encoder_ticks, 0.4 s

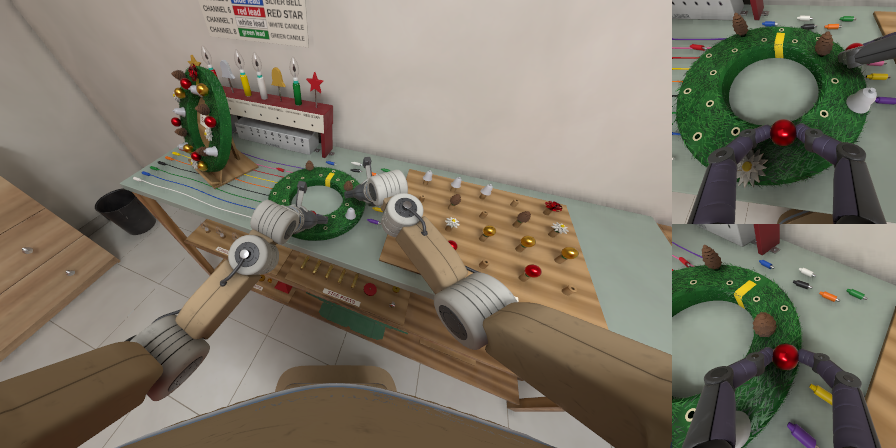R joints 40 -10 -25 66 9 -60 98, 629 -77 56, 70 14 -70, 19 -98 0, 23, tips 0 -18 145, 0 22 145. L joints 26 1 -37 95 10 -72 105, 534 71 55, 70 -18 -69, -25 -97 0, 23, tips 0 19 145, 0 -20 146. Torso joints 477. Base. Head 0 50. Camera 96 0 542, 64 0 -77, 0 -100 0
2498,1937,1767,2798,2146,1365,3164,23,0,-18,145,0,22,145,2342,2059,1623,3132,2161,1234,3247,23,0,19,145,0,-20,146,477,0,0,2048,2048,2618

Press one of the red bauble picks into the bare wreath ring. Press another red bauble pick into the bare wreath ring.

2500,1935,1771,2787,2144,1365,3164,9,0,-10,141,0,8,140,2343,2054,1627,3124,2157,1228,3245,9,0,10,141,0,-7,140,475,0,0,2048,2048,2618
